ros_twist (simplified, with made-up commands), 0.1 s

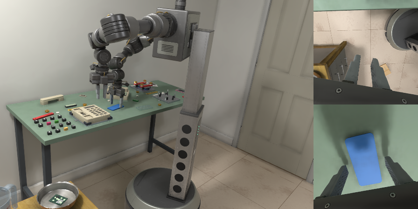R 410 41 28, 0 0 -100, -97 26 0, 77. L 279 470 237, -1 0 -100, -65 -76 0, 23. Base. Camera -369 1586 692, 28 -89 -35, -94 -33 10

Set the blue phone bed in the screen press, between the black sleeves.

right_twist: {linear: {x: -0.003, y: -0.001, z: -0.036}, angular: {x: 0.00, y: 0.00, z: 0.00}}
right_gripper: {position: 0.077}
left_twist: {linear: {x: 0.000, y: 0.000, z: 0.000}, angular: {x: 0.00, y: 0.00, z: 0.00}}
left_gripper: {position: 0.023}
cmd_vel: {linear: {x: 0.000, y: 0.000}, angular: {z: 0.00}}
